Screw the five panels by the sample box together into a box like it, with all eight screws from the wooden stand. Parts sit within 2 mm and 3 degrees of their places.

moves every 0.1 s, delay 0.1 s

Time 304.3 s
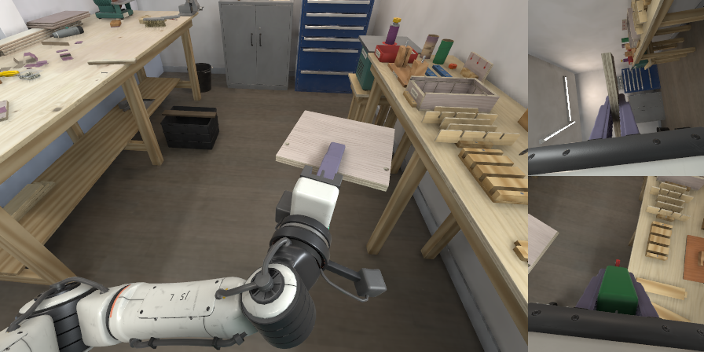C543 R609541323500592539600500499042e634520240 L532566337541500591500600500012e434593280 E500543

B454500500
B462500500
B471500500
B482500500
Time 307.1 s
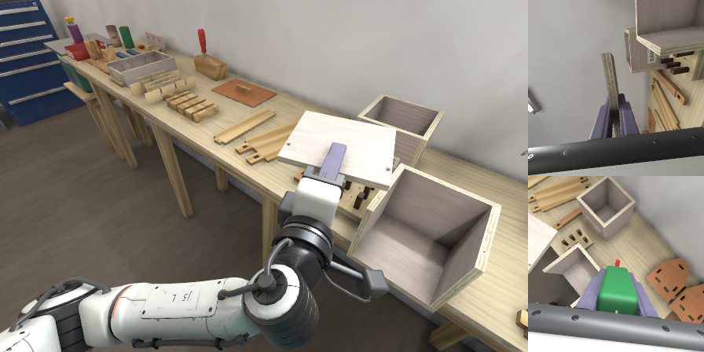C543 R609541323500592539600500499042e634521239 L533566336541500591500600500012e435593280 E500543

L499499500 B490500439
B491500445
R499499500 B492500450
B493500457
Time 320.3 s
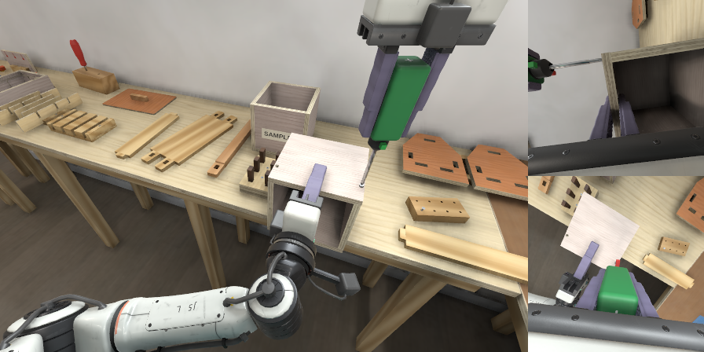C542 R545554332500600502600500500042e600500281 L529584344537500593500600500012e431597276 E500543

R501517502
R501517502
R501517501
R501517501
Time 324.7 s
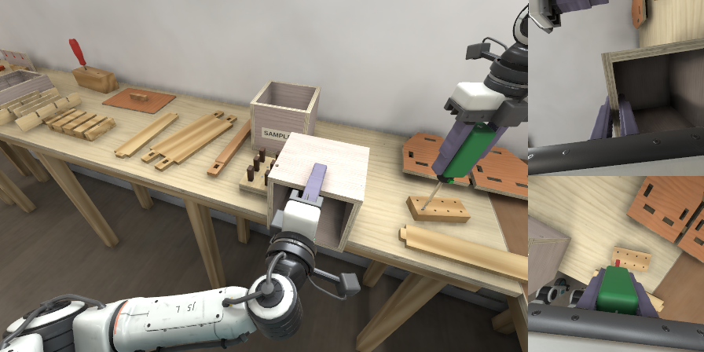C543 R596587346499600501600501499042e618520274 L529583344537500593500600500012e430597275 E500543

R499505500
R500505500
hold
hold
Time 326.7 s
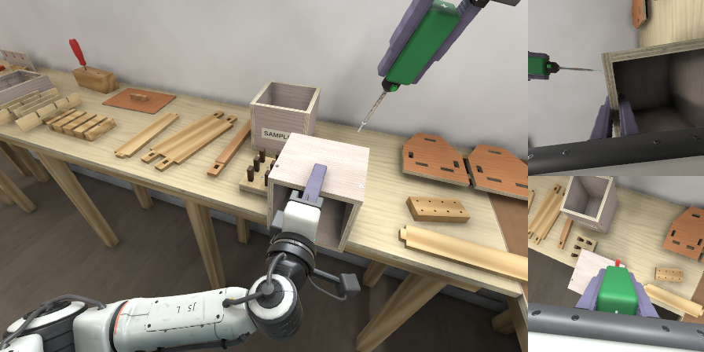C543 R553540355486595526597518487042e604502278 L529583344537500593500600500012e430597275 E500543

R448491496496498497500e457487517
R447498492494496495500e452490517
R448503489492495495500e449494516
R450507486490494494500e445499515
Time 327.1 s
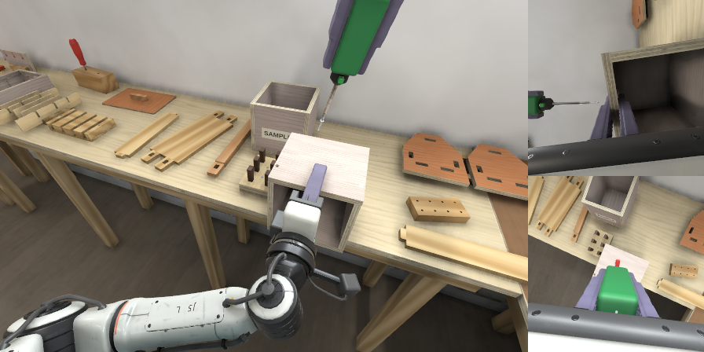C543 R533537353489597520599513489042e585496285 L529583344537500593500600500012e430597275 E500543

R453509485490494493500e442503512
R461510487491494494500e448506508
R472509491493496495500e459506503
R485510495496498498500
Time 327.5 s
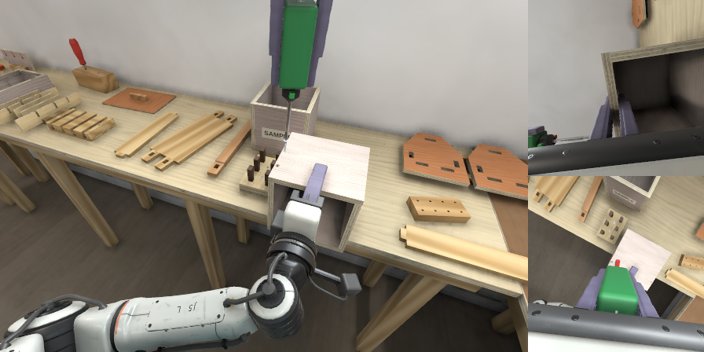C543 R512541347498600505600502497042e561497291 L529583344537500593500600500012e431597275 E500543

R494510498
R500506500
R500501501500500500500
hold
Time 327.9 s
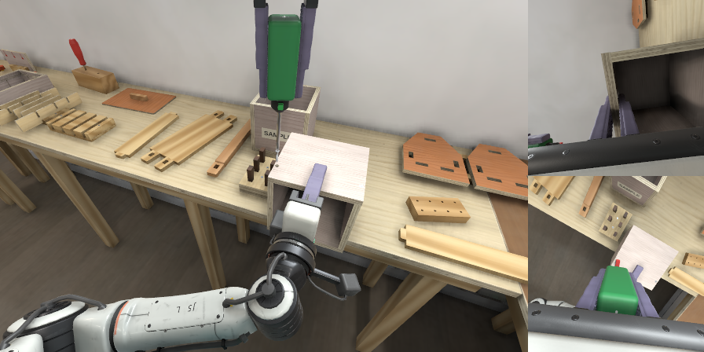C543 R508545346500600501600500498042e556499292 L529583344537500593500600500012e430597275 E500543

R500500500
hold
hold
hold
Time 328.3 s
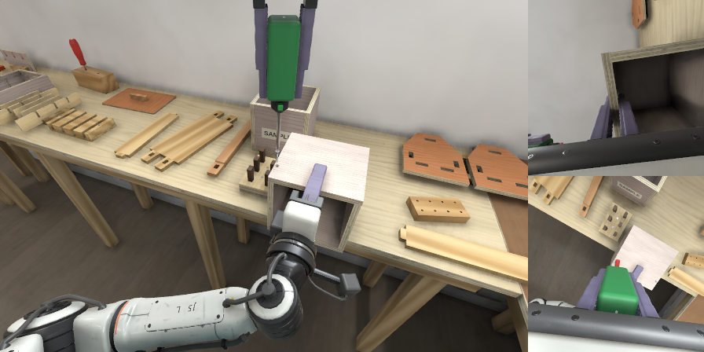C543 R508545346500600501600500498042e556499292 L529583344537500593500600500012e430597275 E500543

R501503500
R501507500
R501510501
R501511501
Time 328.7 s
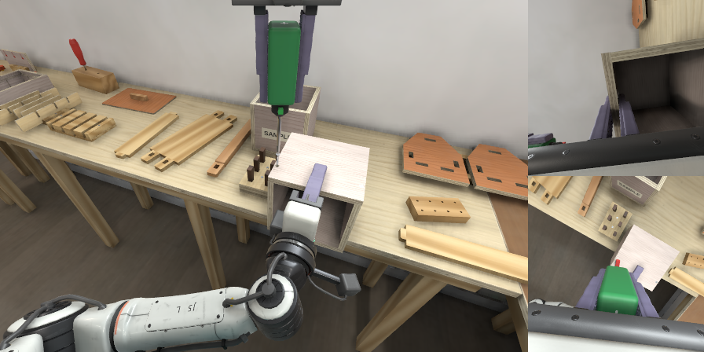C543 R508547346500600501600500498042e557499292 L529583344537500593500600500012e430597275 E500543

R501511500
R500510500
R500509501
hold
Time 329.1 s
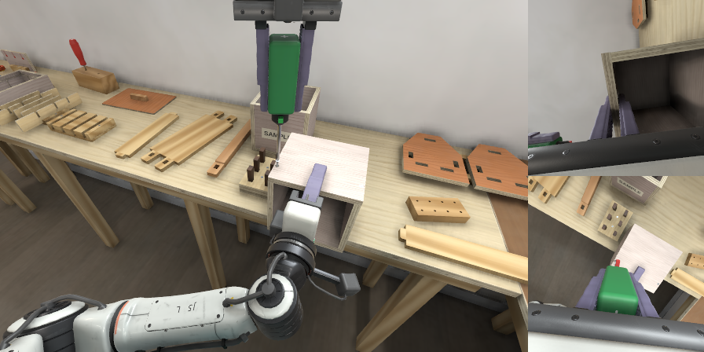C543 R508551346500600501600500498042e559501293 L529584344537500593500600500012e430597275 E500543

hold
hold
R500507502
hold
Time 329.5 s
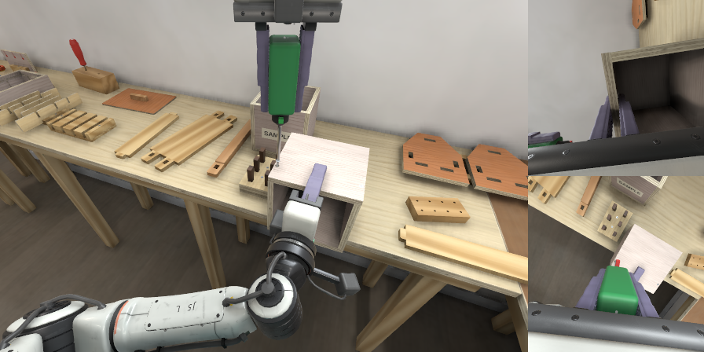C543 R508551346500600502600500499042e560501293 L529584344537500593500600500012e430597276 E500543

hold
hold
hold
hold
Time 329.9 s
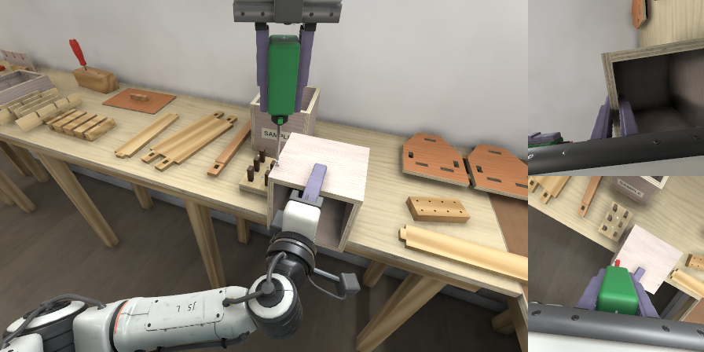C543 R508551346499600502600501499042e560501293 L529583344537500593500600500012e430597275 E500543

hold
R500507501
hold
hold
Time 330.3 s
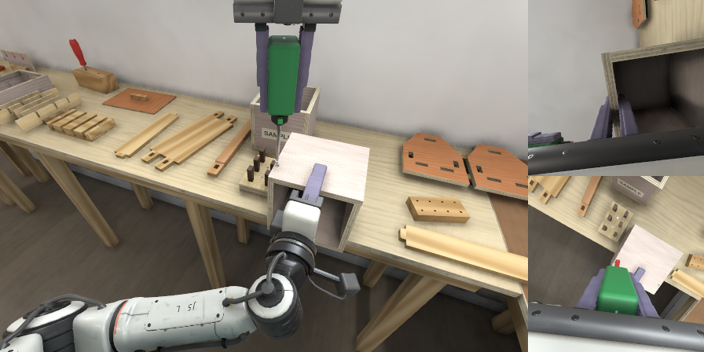C543 R508551346499600502600501499042e560501293 L529583344537500593500600500012e430597275 E500543

R501507500
R501509500
R501510501
R500511501
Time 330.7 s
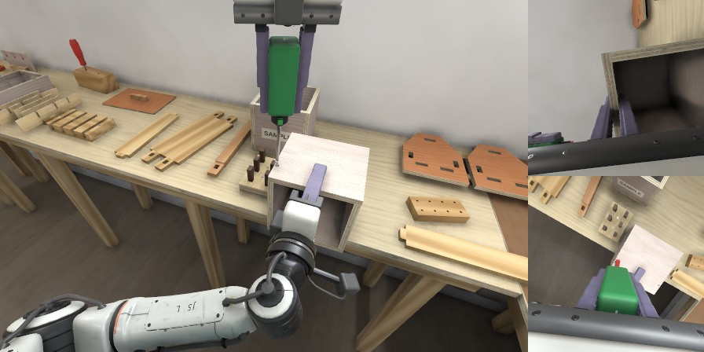C543 R508552346499600502600501499042e560501293 L529583344537500593500600500012e430597276 E500543

R500512501
hold
R501513501
hold
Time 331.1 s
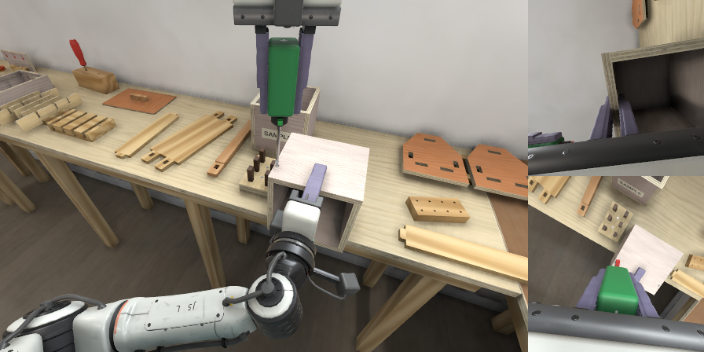C543 R508552346499600502600501499042e560501294 L529584344537500593500600500012e430597276 E500543

R500513501
hold
hold
R500513501
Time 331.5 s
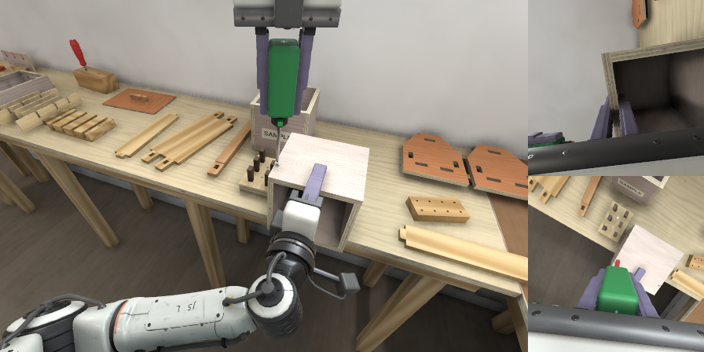C543 R508552346499600502600501499042e560501294 L529583344537500593500600500012e430597276 E500543

hold
hold
hold
hold
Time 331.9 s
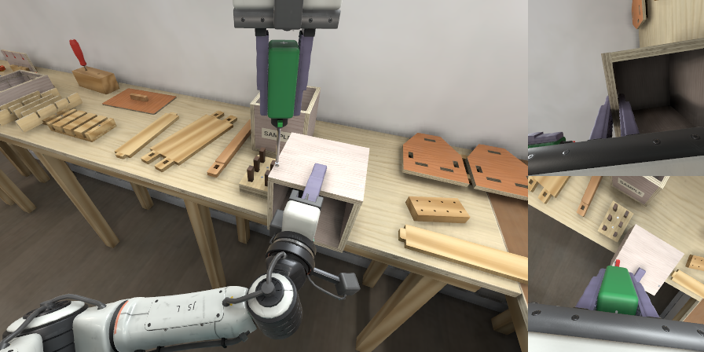C543 R508553346499600502600501499042e561502294 L529583344537500593500600500012e430597276 E500543

hold
hold
R501512501
R501514501
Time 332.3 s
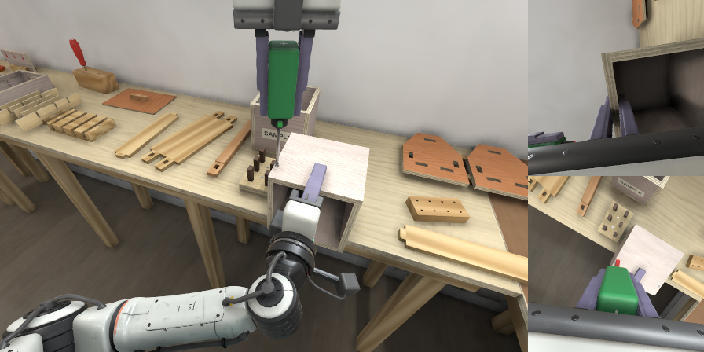C543 R508553346499600502600501499042e561502294 L529583344537500593500600500012e430597276 E500543

R500516501
R500517501
R500518501
hold
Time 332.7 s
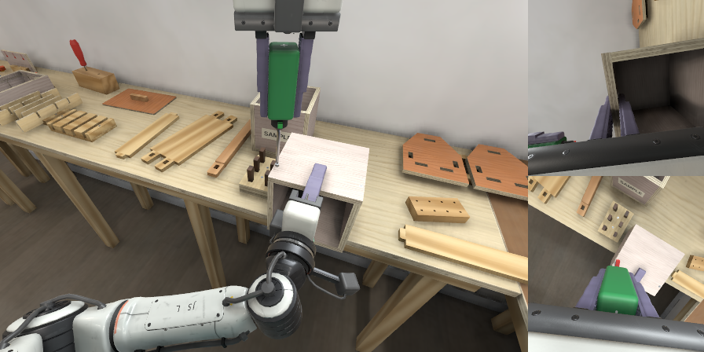C542 R508553346499600503600501499042e561502294 L529584344537500593500600500012e430597276 E500543

R500518502
R500518502
R500518501
R500518501
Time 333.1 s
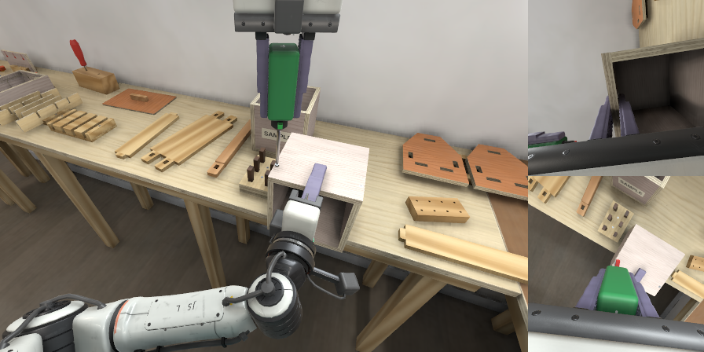C542 R508554346499600503600501499042e561502294 L529584344537500593500600500012e430597276 E500543

hold
R500518502
R500518502
R500519501
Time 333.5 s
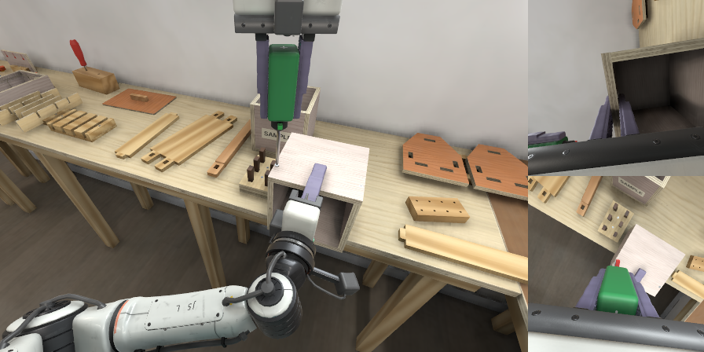C542 R508554346499600502600501500042e561502294 L529584344537500593500600500012e430597276 E500543

hold
hold
hold
hold
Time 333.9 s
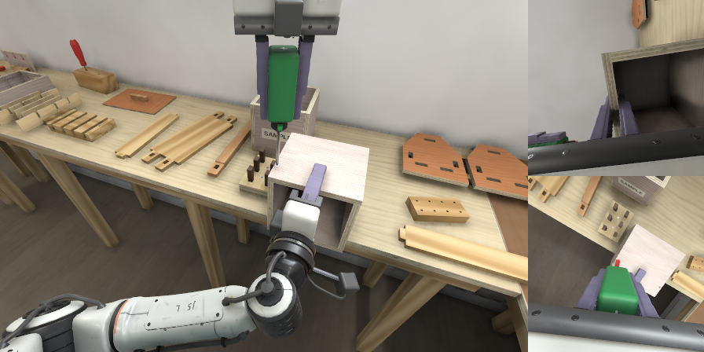C542 R508554346499600503600501500042e562502294 L529584344537500593500600500012e430597276 E500543

R500518502
R501519502
hold
hold
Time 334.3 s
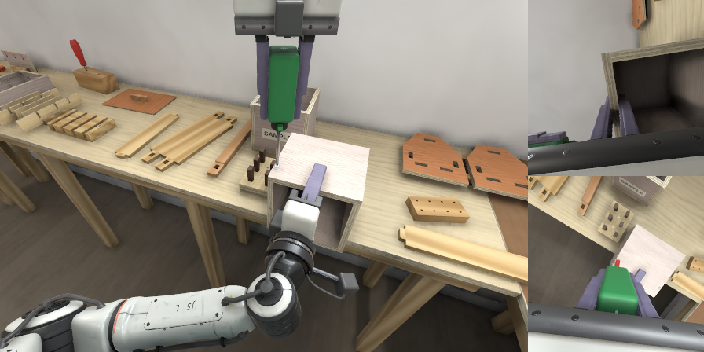C542 R508554346499600503600501501042e562502294 L529584344537500593500600500012e430597276 E500543

hold
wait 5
R500506502
R503494501
R516485498501502500500
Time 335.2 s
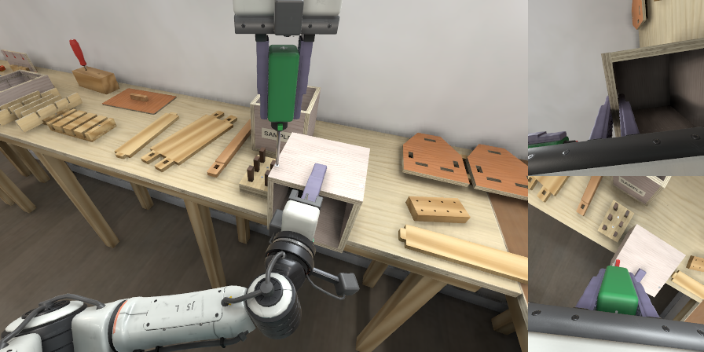C543 R508554346499600502600501499042e561502294 L529583344537500593500600500012e430597275 E500543

R532480495504500499500
R543484494506500500500e547486486
R547491494507500500500e554490483 L500504501
R550494493507500500500e553496481 L500494500499499501500
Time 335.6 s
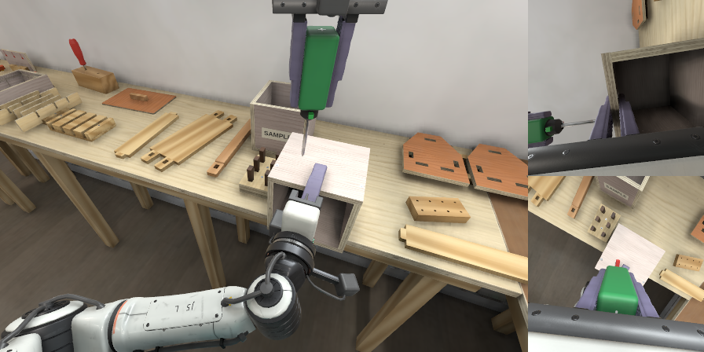C543 R520548344500600507600500499042e574498290 L529583344537500593500600500012e430597275 E500543

R550494492507500500500e549499479 L500482500500499501500
R549493492506500500500e546501477 L500467499
R548492491507500499500e543504475 L500458498
R549493491507500499500e541507473 L500465499
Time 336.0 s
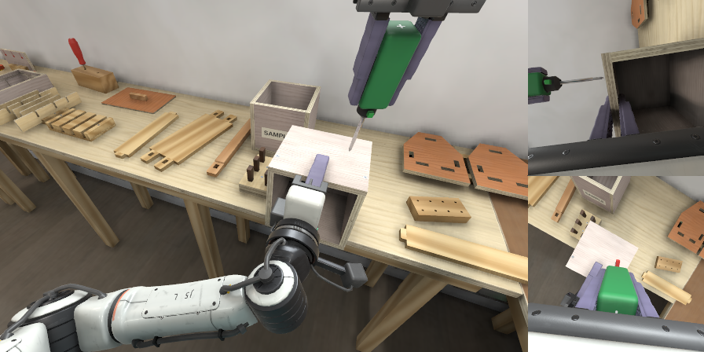C543 R542546341499598519600501499042e597497279 L529578343536505593497600496012e432595277 E500543

R549493492507500499500e539510472 L500475500504500498500
R550495491506500499500e536512471 L500481500
R548494491506500500500e533514470
R546493492506500500500 L499499500
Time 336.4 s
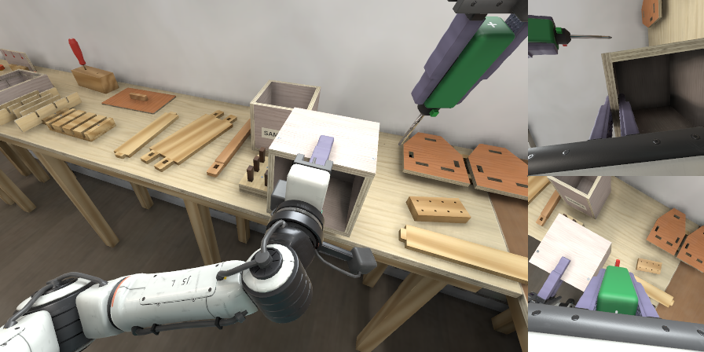C543 R566543336500595531600500499042e614502267 L529567343537502593499600498012e434592281 E500543

R541493493506500499500
R530495494504500499500
R519496496503500500500
R509498498
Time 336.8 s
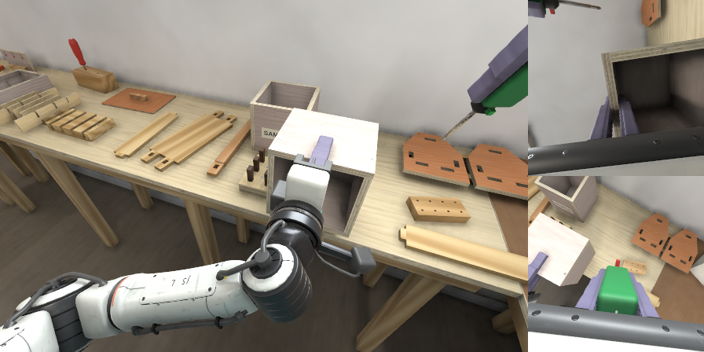C543 R581541334500593538600500499042e625509256 L529567343537502593499600498012e433592281 E500543

R503499499
hold
hold
hold
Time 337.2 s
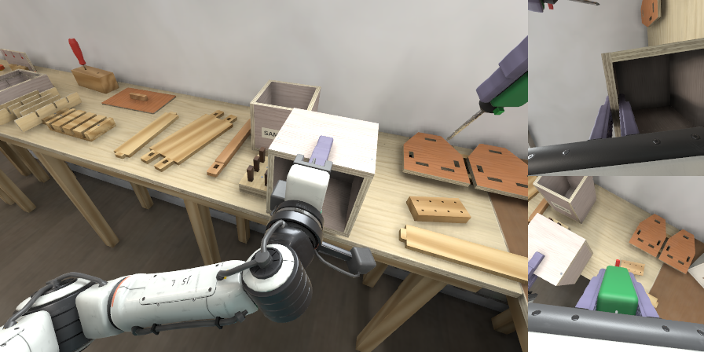C543 R584540334500592539600500499042e626510254 L529568343537502593499600498012e433592281 E500543

hold
R499499498
hold
R499498498
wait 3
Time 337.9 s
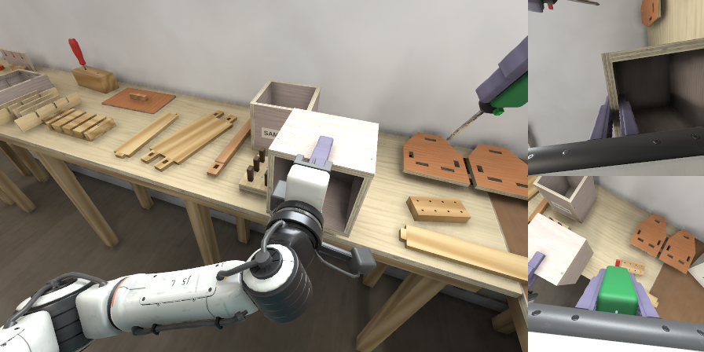C543 R584540333500592539600500499042e626510254 L529568343537502593499600498012e433592281 E500543

hold
B501500499
B503500497
B505500495
B506500493
B507500492
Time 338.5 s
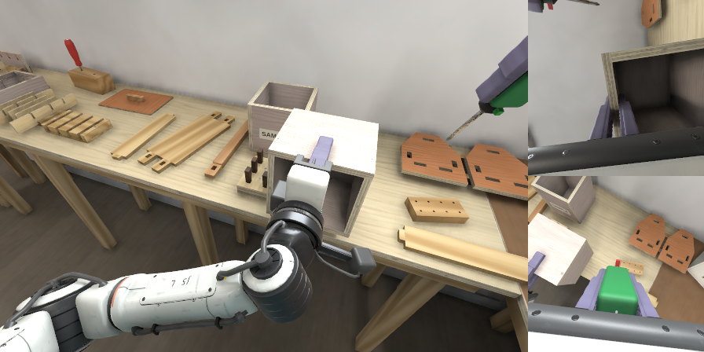C543 R584540333500592539600500499042e626510254 L529568343537502593499600498012e433592280 E500543

B508500491
B509500490
B510500489
B510500488
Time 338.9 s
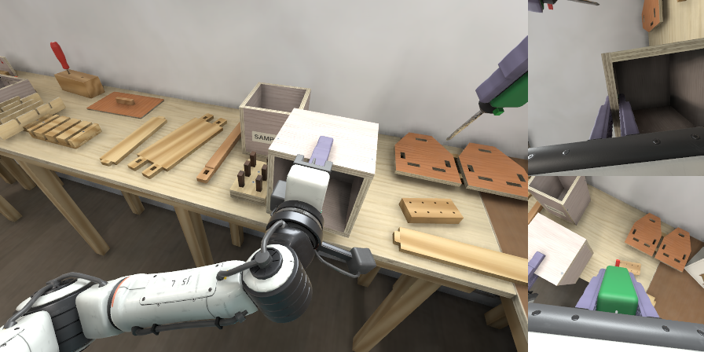C543 R584540333500592539600500499042e626510254 L529568343537502593499600498012e433592280 E500543

B510500488
B510500489
B510500489
B509500490
